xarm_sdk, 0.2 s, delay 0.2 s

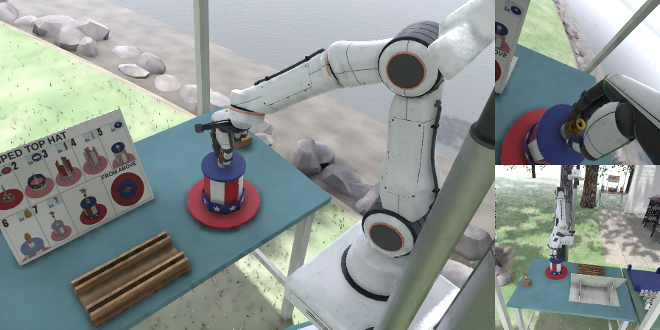R 578 43 1000, -1 0 -100, 90 -43 -1, 20, tips 20 46 176, 35 87 178, 8 87 177, -14 60 80, -31 60 72. Base. Camera -168 661 1857, 53 -51 -68, -66 -75 4
arm.set_servo_cartesian([577.8, 42.9, 1000.3, -179.6, 0.0, 64.3])
arm.set_gripper_position(125)
arm.move_thumb(20.2, 45.8, 176.4)
arm.move_index(34.6, 87.4, 177.8)
arm.move_middle(8.4, 86.9, 177.5)
arm.move_ring(-13.9, 59.7, 79.5)
arm.move_little(-31.0, 59.6, 72.1)
base.move(0.0, 0.0, 0.0)

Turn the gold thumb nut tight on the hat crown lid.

arm.set_servo_cartesian([579.1, 43.1, 1000.6, -180.1, 0.1, 47.4])
arm.set_gripper_position(31)
arm.move_thumb(24.3, 77.4, 165.4)
arm.move_index(30.9, 72.8, 172.7)
arm.move_middle(8.1, 73.8, 171.9)
arm.move_ring(-14.9, 61.5, 78.6)
arm.move_little(-30.3, 59.1, 72.5)
base.move(-0.1, 0.0, 0.0)
